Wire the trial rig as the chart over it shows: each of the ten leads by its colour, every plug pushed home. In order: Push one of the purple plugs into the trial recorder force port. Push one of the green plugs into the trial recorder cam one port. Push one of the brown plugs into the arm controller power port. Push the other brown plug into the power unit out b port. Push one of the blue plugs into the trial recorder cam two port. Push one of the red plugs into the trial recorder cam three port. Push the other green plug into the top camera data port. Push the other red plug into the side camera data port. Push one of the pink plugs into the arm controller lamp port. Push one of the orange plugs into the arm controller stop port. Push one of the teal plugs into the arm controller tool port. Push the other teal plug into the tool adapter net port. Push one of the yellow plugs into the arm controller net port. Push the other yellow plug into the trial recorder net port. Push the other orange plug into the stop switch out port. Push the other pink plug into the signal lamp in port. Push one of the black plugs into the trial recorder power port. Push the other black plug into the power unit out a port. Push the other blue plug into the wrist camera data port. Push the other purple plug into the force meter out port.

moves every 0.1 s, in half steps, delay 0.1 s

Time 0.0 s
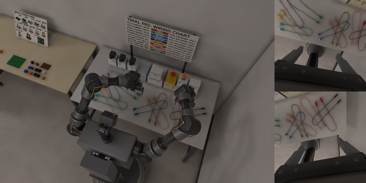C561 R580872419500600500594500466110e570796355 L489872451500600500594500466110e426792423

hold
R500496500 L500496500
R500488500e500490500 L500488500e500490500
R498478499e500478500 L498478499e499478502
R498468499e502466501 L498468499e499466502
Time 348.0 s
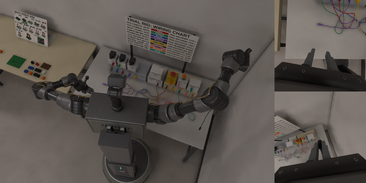C561 R646782445522589540588500453012e592740369 L393916478520593532585500447036e322840436

hold
hold
hold
hold
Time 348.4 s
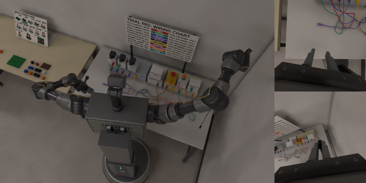C561 R646782444522589540588500453012e592740369 L393916478520593532585500447036e322840436

hold
hold
hold
hold
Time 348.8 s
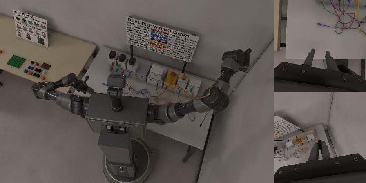C561 R646782445522589540588500453012e592740369 L393916478520593532585500447036e322840436

hold
hold
hold
hold
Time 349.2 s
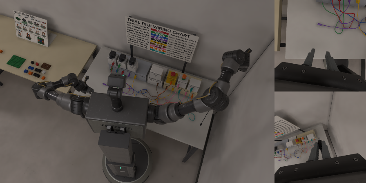C561 R646782444522589540588500453012e592740369 L393916478520593532585500447036e322840436

hold
hold
hold
hold
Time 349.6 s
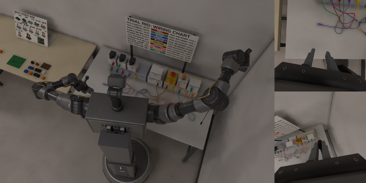C561 R646782444522589540588500453012e592740369 L393916478520593532585500447036e322840436

hold
hold
hold
hold
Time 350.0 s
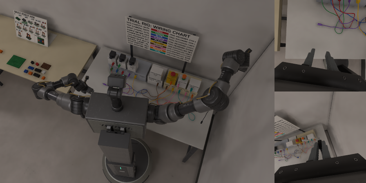C561 R646782444522589540588500453012e592740369 L393916478520593532585500447036e322840436

hold
hold
hold
hold
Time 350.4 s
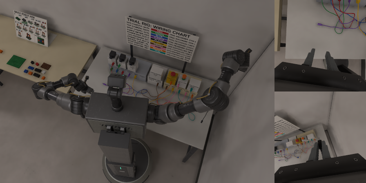C561 R646782444522589540588500453012e592740369 L393916478520593532585500447036e322840436

hold
hold
hold
hold
